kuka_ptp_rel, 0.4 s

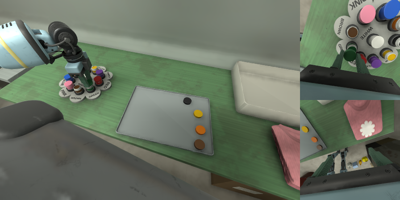R joints 146 65 -98 121 -69 100 -123, 394 -303 1083, 0 0 -100, 0 -100 0, 110. L joints 106 80 -82 105 -92 89 -38, 436 474 924, 0 0 -100, 89 46 0, 36. Torso joints 415. Base. Head 25 52. Camera 178 32 1315, 56 26 -78, 42 -91 0

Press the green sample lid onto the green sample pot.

L: PTP_REL {A1 -0.34, A2 0.19, A3 0.01, A4 -1.30, A5 0.12, A6 -0.21, A7 0.51}
L: GRIP(29.7)
